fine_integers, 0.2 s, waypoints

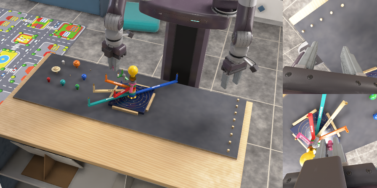R 467 -201 186, -1 -1 -100, -31 -95 1, 17. L 381 289 179, 0 0 -100, 76 -66 0, 54. Base. Camera 1635 268 1156, -72 -21 -67, -32 95 5
46742,-20087,18558,30963,-4905,-100,1669,38068,28908,17897,-28565,-13030,-70,5408,0,0,0

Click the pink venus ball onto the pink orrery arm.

49882,-15871,19874,31053,-4809,-113,0,38120,28894,17875,-28605,-12969,-52,5408,-3,-47,-1
